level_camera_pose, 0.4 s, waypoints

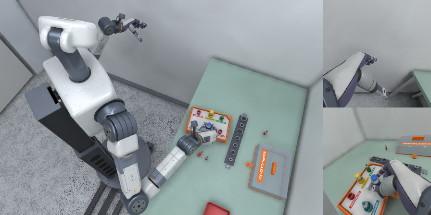R 221 1084 444, 12 65 75, 99 0 -16, 10, tips 15 30 124, 15 66 125, 7 45 63, -10 42 56, -22 41 51. L -131 939 976, 73 67 -13, -17 0 -99, 96, tips 15 12 123, 21 -106 124, 4 -106 125, -13 -107 122, -28 -104 102. Base. Camera 1171, -2 89 46, 100 2 0
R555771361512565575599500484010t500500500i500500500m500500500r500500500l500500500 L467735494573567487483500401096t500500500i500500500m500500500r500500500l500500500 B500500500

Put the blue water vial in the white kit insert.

R556773361512565575599499484000t501516495i502485495l501499500 L467734494573567487483500401096t500499500l500500501
